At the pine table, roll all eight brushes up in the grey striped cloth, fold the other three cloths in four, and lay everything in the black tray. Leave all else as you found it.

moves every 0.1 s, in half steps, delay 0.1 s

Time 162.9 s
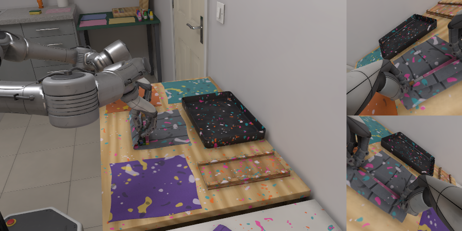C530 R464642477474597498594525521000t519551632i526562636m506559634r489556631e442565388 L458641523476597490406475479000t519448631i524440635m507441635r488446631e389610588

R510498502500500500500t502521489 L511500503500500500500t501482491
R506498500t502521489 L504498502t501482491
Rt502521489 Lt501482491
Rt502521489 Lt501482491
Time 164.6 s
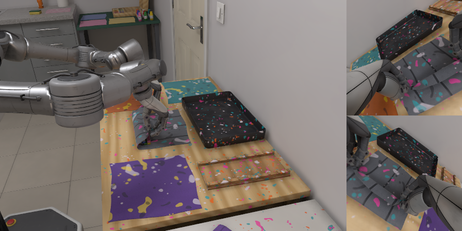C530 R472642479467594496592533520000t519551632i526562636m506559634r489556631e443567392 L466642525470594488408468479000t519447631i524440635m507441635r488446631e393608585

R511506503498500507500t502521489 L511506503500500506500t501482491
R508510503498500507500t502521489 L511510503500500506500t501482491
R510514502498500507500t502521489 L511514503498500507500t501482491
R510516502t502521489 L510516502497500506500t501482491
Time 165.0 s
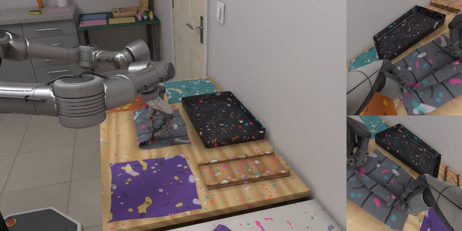C530 R475644479462592495590538520000t519551632i526562636m506559634r489556631e444570395 L469644526465593487410463480000t519447631i524440635m507441635r488446631e395607583

R508516503498500504500t502521489 L507514502498500504500t501482491
R504512502498500504500t502521489 L504512502500500503500t501482491
R503508500498500504500t502521489 L501508501500500503500t501482491
R500504500t502521489 L500504500t501482491
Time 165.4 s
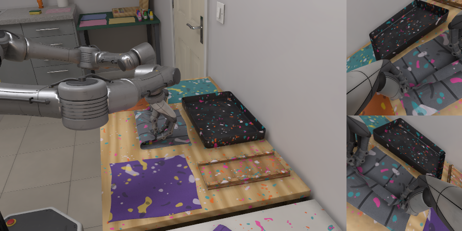C530 R477647480458591494589542519000t519551632i526562636m506559634r489556631e444572397 L471647526461591486411459480000t519447631i524440635m507441635r488446631e396607581

Rt502521489 Lt501482491
Rt502521489 Lt501482491
R499498499t502521489 Lt501482491
Rt502521489 Lt501482491
Rt501517492i496483494 Lt501485493i498515494m499507497r500499500
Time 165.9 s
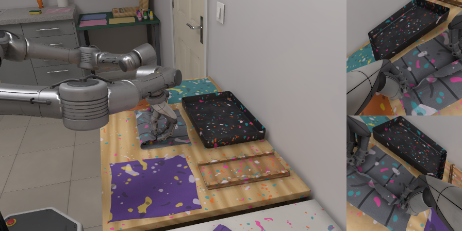C530 R477648480458590494588543519000t519551632i526562636m506559634r489556631e444573398 L471648526460591486411458480000t519447631i524440635m507441635r488446631e396608580

R500498500t500506497i497489496m501498499r500502500 L500498500t499496499i499509497m500504499r500497500
R501496501t498491502i498499499m501503501r500507500 L501498501t498511502i500500499m500497500r500492500
R504496502t498489502i499500499r500506500 L503496500t498513503i500498500m500497500r500494500
R506496500t498487503i499501500m500505502r500506500 L504494502t497514503m500495500r500494500
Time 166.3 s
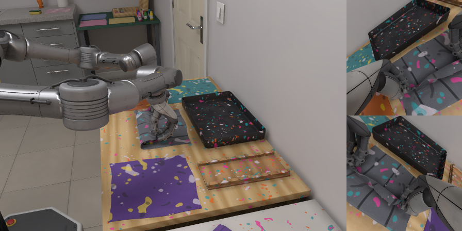C530 R477648480458590494588543519000t518549632i525562636m506559634r489558631e444573398 L471648526460591486411458480000t519450632i525440635m507441635r488442631e397607580

R506494500t498491501i500503500 L506494500i500497501
R504494502i500503500m500504500r500504500 L506494500t499505500i500496500m500496500r500496500
R504494502i500503500 L504494502i500496500r500497500
R503492500t500499500r500503500 L503492503t500502500r500497500
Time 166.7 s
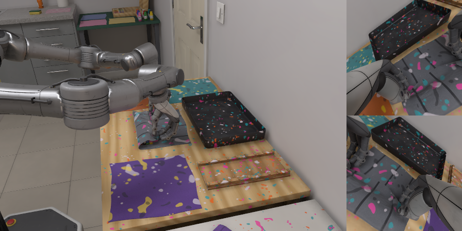C530 R479647480458590494588543519012t516536634i524564635m506564636r489564631e445573399 L473647527460591486411458480011t516463635i525437636m506436635r488436631e398607580

R503490500t500499500i500502500m500501500 L501492501i500498500m500499500
R501488499t499497500i500504500m500503500r500503500 L499488499t499503500i500497500m500496500r501496500
R499482499501500499500m500503500r500503500 L497482497i500497500
R494474500502500496500t499497500i500503500m500503500r500503500 L496474498502500496500t500503500r500497500
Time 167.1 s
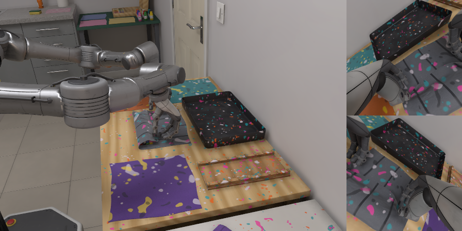C530 R480646480458590494588543519016t516535634i525567635m506567635r489567631e445572399 L473646527460591486411458480016t516466634i525433635m506434635r488433631e398606579

R494468500503500492500 L496468498502500493500i500498500
R493468501503500489500t499497500i500503500m500503500r500503500 L494468497502500490500t499503500i500497500m500497500r500497500
R492472500503500489500 L493472496502500490500
R490482498502500487500t499497500i500503500m500503500r500503500 L492482497503500489500t500503500i500497500m500497500r500497500e494494511
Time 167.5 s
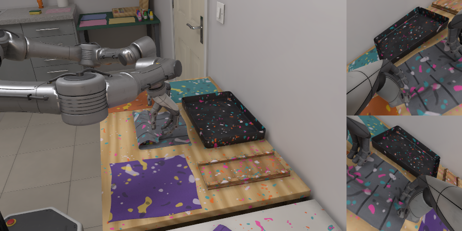C530 R479640480463593496591537520024t515531634i525571635m506570635r489571631e444567396 L473640526465593487409463480024t515469634i525429635m506429635r489429631e398604581

R489490500503500486500 L489490497503500486500
R484492498505500482500t499497500i500503500m500503500r500503500 L485492493502500482500t500503500i500497500m500497500r500497500
R480492497508500476500r500502500 L478494491502500476500
R476492498510500473500t500497500i500503500m500503500r500503500 L473494490503500472500t500503500i500497500m500497500r500497500
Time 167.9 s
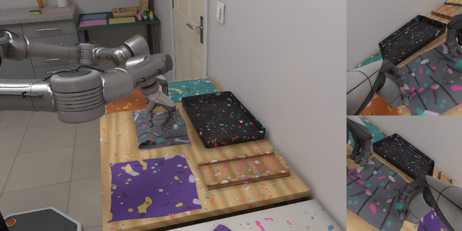C530 R478638480473596498594527521029t515528634i525573635m506573635r489574631e443565393 L472638526474596489406472479028t515472634i525427636m506427635r489426631e395604584

R472494497509500472500r500501500 L471494489502500470500
R472496497511500471500t500497500i500502500m500503500r500503500 L471496489502500470500t499503500i500497500m500497500r500497500
R472498497511500471500t500498500r500501500 L469498488502500468500t500502500m500498500r500498500
R472498497511500471500t499497500i500503500m500503500r500503500 L468498487502500468500t499503500i500497500m500497500r500497500
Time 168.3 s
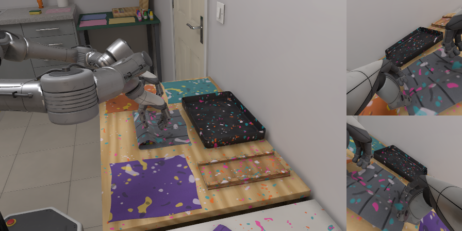C530 R474637480493600506597505522035t514526634i525576635m507576635r489577631e442563387 L467637524496599491403494479034t514474634i525424636m506424635r489423631e389610589

R472498497509500472500t500499500i500502500 L469500488502500470500t500501500i500499500m500499500r500499500
R473498498509500475500t499497500i500503500m500503500r500503500 L473498490502500473500t499503500i500498500m500497500r500497500
R477498497508500479500t500499500m500501500e499510496 L475500491502500479500t500501500m500498500r500499500
R483500497507500485500t499496500i500503500m500503500r500503500e500508497 L480500494500500483500t499504500i500497500m500497500r500497500e483514505
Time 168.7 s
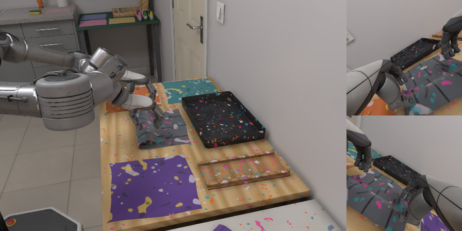C530 R469637480514598514596484522040t514523634i525579635m507579635r489580631e441564383 L462636521518598493404516479039t514477634i525421636m507421635r489420631e382617591

R487498498506500489500t499494500i500505500m500505500r500505500 L487500495500500489500t499506500i500494500m500495500r500495500
Rt499491500i500508500m500509500r500508500 L493498496502500493500t499509500i500492500m500492500r500491500
R497498500500500497500t498490499i500510500m500510500r500510500 Lt498510500i500490500m500490500r500490500
Rt498489499i500511500m500511500r500511500 Lt498511500i500489500m500489500r500489500
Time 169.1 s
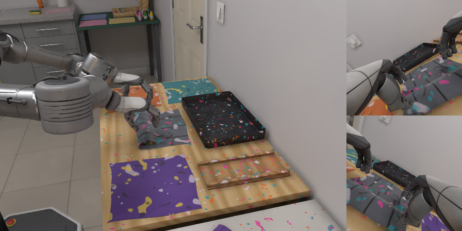C530 R467636479522596518594474521052t513517634i525585635m507585635r489585631e440565382 L460636520527596494406525479052t513483634i525415636m507415635r489415631e379619592

R497498500t498489500i500511500m500511500r500511500 Lt498511500i500489500m500489501r500489500
Rt499492500i500508500r500508500 Lm500492500
Rt499495500 L497498500i500496500
Rt500499500i501500500m499500500r500501500 Lm500499500r500499500
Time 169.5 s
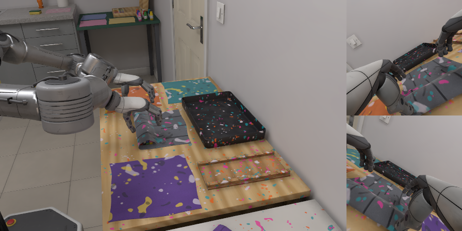C530 R467636479522596518594474521078t511504634i525598635m507598635r489599631e440566383 L460637520527596494406526479077t511496634i525402636m507402636r489401631e379620592

R497504500500500503500i501500500m499500500 L499502499499500501500
R496510501501500504500t500501500i500499500m500499500 L496508496496500504500t500502500i500499500
R494518503503500509500r500499500 L495518491493502507500t500501500r500501500
R491524503503498511500 L495526489491502508500t500496500i500502500m500501500
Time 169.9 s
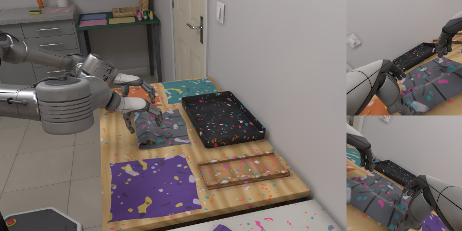C530 R467638480521596518595476521080t511503634i525599635m506599635r489600631e440566383 L459637520526596493405524478080t511497634i525401636m507401636r489400631e379620591

R491528503503498511500t500501500i500499500m500499500r500499500 L496528490493502510500t500500499i500501500
R491528503503500511500 L496526490494500508500i500499500m500500499r500501500
R494524503501500507500t500503500i500498500r500499500 L496524493496500507500t500495500i500503500m500503499r500501500
R497520500500500506500t500501500i500499500 L497520497t500498500i500501500m500501500r500502500
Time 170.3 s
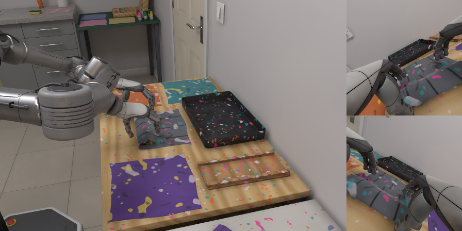C530 R465644480512597520596484521078t511504634i525598635m506598635r489599631e441570383 L459644517519597487404516478080t511497633i525401636m507401635r489401631e377623590

R497518500t500502500i500498500m500499500r500498500 L497516500499500501500t500496501i499500500
R499516501t500501500i500499500r500499500 L497516500499500501500t500493500i500502500m500503500r500502500
R500512500t500502500i500499500r500498500 L497514500t500499500i500501500m500502500
R499508499t500501500m500499500r500499500 L500508500t500500499i501500500m500501500
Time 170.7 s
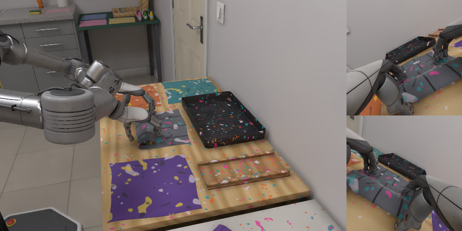C530 R465648481510598520597486521075t511506634i525596635m506597635r489597631e441572383 L458648517517597486403514478074t511493634i524402636m507403635r489403631e376625590

L499504499t499504500i500501500
R497502500m500499500
hold
L499498501
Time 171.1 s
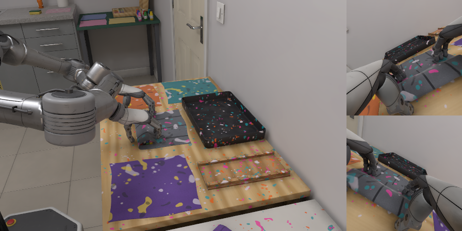C530 R465649480510598520597486521073t511507634i525596635m506596635r489596631e441573383 L458649517517597485403514478073t511494634i525404636m507404635r489404631e376626590

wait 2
Rt500502500i500497500m500498500r500498500 Lt500499500m500502500r500502500
Rt500503500i500498500m500499500 Lm500501500r500504500
R499498499t500508500i500495500m500498500r500498500 Lt500495500i500502500m500502500r500505500
Rt500501500i500499500m500499500 Lt500499500i500500499r500501500
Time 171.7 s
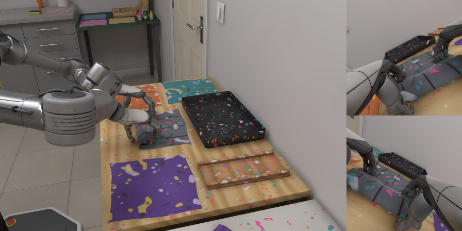C530 R465649481510598520597486521070t512509634i525594635m506595635r489595631e441573383 L458649517517597485403514478072t511493634i525404636m507405635r489406631e376626590

Rt500499500 Li500499500
Rm500499500 Lt500496500i500502500m500503500r500503500
Rt500501500i500499500m500498500r500498500 Lt500499500m500502500r500501500
Rt500503500i500498500m500499500r500497500 Lt500501500i500501500m500501500r500502500
Rt500507500i500496500m500499500r500495500 L499500499t500496500i500502500m500502500r500503500
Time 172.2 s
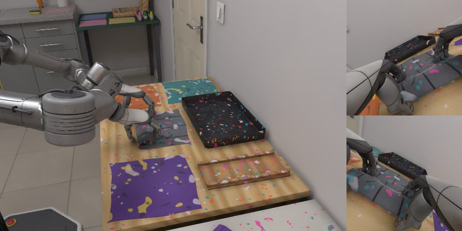C530 R465649480510598520597486521067t512509634i525592635m506593635r489594631e441573383 L458649517517597486403514478066t512490634i525407636m507408635r489409631e376626590

Rt500502500m500497500r500498500 Lt500499500r500502500
R497500500499498501500t500503500i500496500m500495500r500496500 Lt501496500i500505500m500505500r500503500
Ri500497500m500495500r500496500 L497500500t501496500i500505500m500505500r500502500
R499500499t501504500i500495500m500495500r500495500 L497500500501500501500i500505500m500505500r500504500
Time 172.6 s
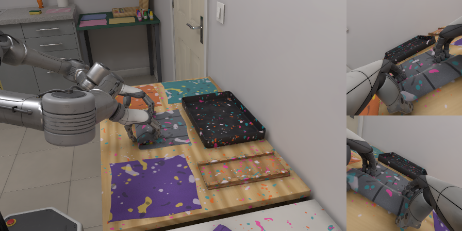C530 R465650480509598519597487522058t513514634i525588635m506589635r489589631e441573383 L458650517517597486403514478061t512488634i525410636m506411635r489412631e376626590

Rt500499500i500499500m500499500r500496500 L499500499t501496500i500505500m500504500
Rt500504500i500497500m500499500r500495500 Lt500500499i500501500m500501500r500503500
Rt500501500m500498500r500499500 Lt500495500i500503500m500502500r500505500
Rt501504500i500496500m500495500r500498500 Lt501491499i500505499m500503499r500505500
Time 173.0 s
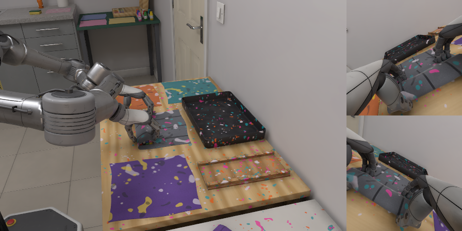C530 R465650480509598519597487522054t513516634i525585635m506587635r489584631e441573383 L458650517517598486403513478053t513484634i525415636m506415635r489415631e376626589

Rt500499500i500499500m500499500 Lt501488499i500507499m500504499
R499500501t500505500i500497500m500499500r500496500 Lt501489498i500506499m500505499r500504500
Rt501510499i500495500m500499500r500495500 Lt500491499i500505500m500505500r500504500
Rt501513498i499493499m500497499 Lt500495499r500505500
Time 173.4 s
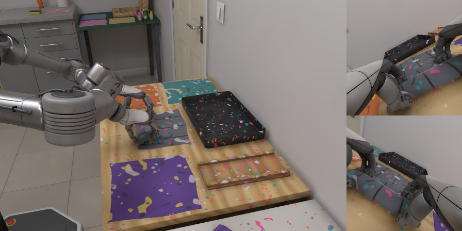C530 R465650480509598519597487522048t513519634i525582635m506584635r489581631e441573383 L458650517517598486403513478039t514475633i525420635m506420634r489420632e376626589

R499498499t501511498i499493499m500496499r500497500 Lt500494499i500504500m500504500
Rt500508499m500495499 Lt500492499i500505500m500504500r500505500
R499500499501500501500t500504500i500497500m500497500 Lt500491498i499505499m500504499r500503499
Rt500503500 Lt500490498i499505499m500505499
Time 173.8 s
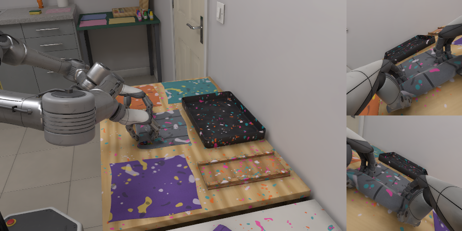C530 R465650480509598519597486522038t515526633i524578635m506582635r489578631e441573383 L458650517517598486403513478038t514476634i525423635m506422635r489423632e376626589

Rt500505500i500496500m500496500r500499500 Lt501489498i499505499r500503499
R497502500500500500500t500507499i500495500m500495500 Lt501489498r500502500
Rt500509498i500494499r500498500 Lt501489498
R497502500t501510498i500493499m500494499 Lt501489498i500505499
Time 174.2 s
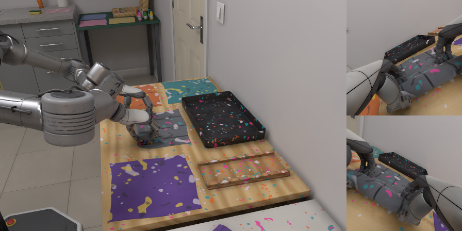C530 R465650480509598520597486522038t514525634i525577636m506582635r489577631e441573383 L458650517517598486403513478037t514476633i525423635m507422635r489424631e376626589

Rt501509498 Lt501489498
Rt500505499i500496499m500495499r500499500 Lt501489498
Rt500505499 Lt501489498r500503499
Rt500505499r500499500 L497502500t501489498
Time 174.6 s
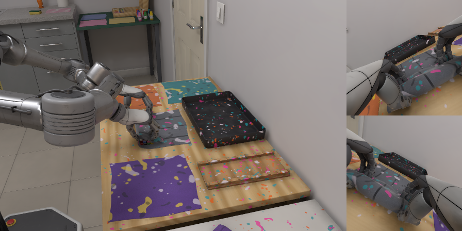C530 R465650480510598520597486522035t515527634i525575635m507581636r489576631e441573383 L458650517517598486403513478037t514476633i525423635m507422635r489423632e376626589

Rt500505499 Lt501489498
Rt500505499 Lt501489498
Rt500505499r500498500 L500502500500500500500t501489498r500502500
Rt500506499 Lt501489498
Rt500506499 Lt501489498
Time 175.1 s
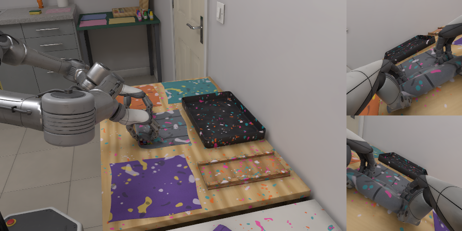C530 R465650480510598520597486522036t515526634i525575635m507581635r489575632e441573383 L459650517517598486403514478037t514476633i525423635m507422635r489424632e376626589

Rt500506499 L497500500t501489498
Rt500506499 Lt501489498
Rt500506499 Lt501489498
Rt500506499 Lt501489498
Rt500506499 Lt501489498
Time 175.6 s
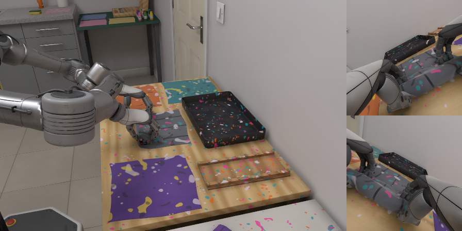C530 R465649480509598520597486522036t515526634i525575635m507581635r489575632e441573383 L458650517517598486403514478037t514476633i525423635m507422635r489424632e376626589

Rt500506499 Lt501489498
Rt500506499 Lt501489498
Rt500506499 Lt501489498
Rt500506499r500498499 Lt501489498
Rt500506499 Lt501489498
Rt500506499 Lt501489498
Rt500507499i499496500m500495499r500499500 Lt501489498
Rt500508498i499496499 Lt501489498
Rt500509498i499495499m500494499 Lt501489498
Rt501510498 Lt501489498
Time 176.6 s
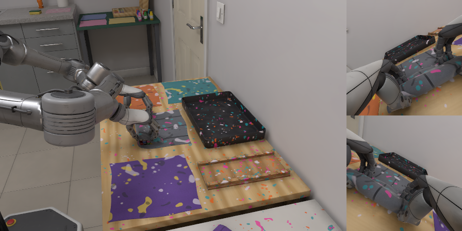C530 R465649480509598520597486522035t515526634i525575635m507581635r489574631e441573383 L458650517517598486403514478037t514476633i525423635m507422635r489424632e376626589

Rt500508499i500496499 Lt501489498
Rt500505499i500497499m500495499 Lt501489498
R497502500500500503500t500505499i500497500 L500500500500500503500t501489498
R499500499498500507500t500506499 L500500500500500506500t501489498
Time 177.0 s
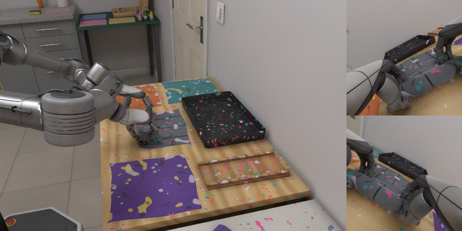C530 R465649480510598520597486522035t515526634i525575635m507581636r489574631e441573383 L458650517517598486403514478037t514476633i525423635m507422635r489424632e376626589

R500500500497500514500 L500498500497500511500t501489498e514484500
R500498500497500520500t500506499 L501496501495500518500t501489498
R501496501494500525500t500506499 L504496502495500524500t501489498
R503496500494500528500t500506499 L504494502494500528500t501489498
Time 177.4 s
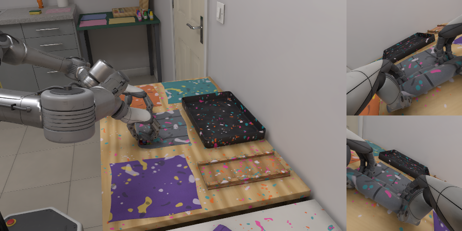C530 R465649480502598518597494522035t515526634i525575636m507581635r489574631e441571383 L458649517509598484403506478037t514476633i525423635m507423635r489423632e378623590

R503496500494500531500t500506499 L504494502494500531500t501489498
R503496500495500532500t500506499 L503494500495500530500t501490498
R503496500494500531500t500506499 L504494502495500527500t501490498r500503499
R501496501495500530500t500505499m499496500 L504494502495500527500t500490498
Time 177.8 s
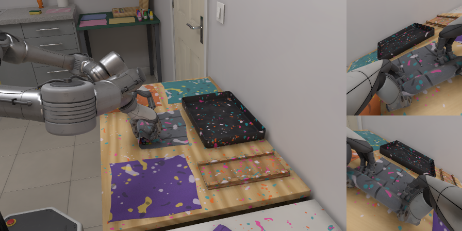C530 R465648480479597513596518522031t515528634i525573635m507579635r489574631e442568386 L459648517486597480404482479032t515473633i525425635m507423635r489424632e385616588

R503496503495500527500t500505499i500498499r500499500 L504494502495500527500t500492499i499504500m500504500
R504496502495500527500t500505499m500496500 L506494500495500527500t500493499
R504496502495500530500i500498500 L506494500492500527500t500493499i500504499
R507494502495500530500t500503500 L507494502492500527500t500494499i500504499m500505499
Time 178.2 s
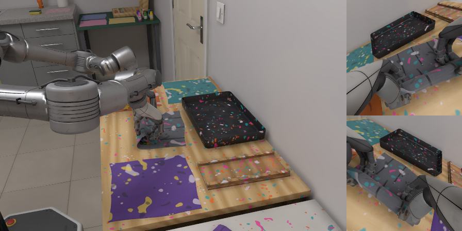C530 R466647481460591508590538520026t515531633i525571634m507576635r489573631e442570389 L459647517468591475409462480026t516469633i524427635m507425635r489426631e390612585

R506494503495500527500t500503500r500499500 L507494502495500527500t500494499
R506494503495500527500t500503500i500498500m500497500 L507494502497500525500t500494499i500503500
R506496503495500527500t500504499i500497499m500497499 L506496500495500527500t500495499m500504499
R507496502494500528500t500503499m500497499r500499500 L507496502494500528500t500495499m500504499
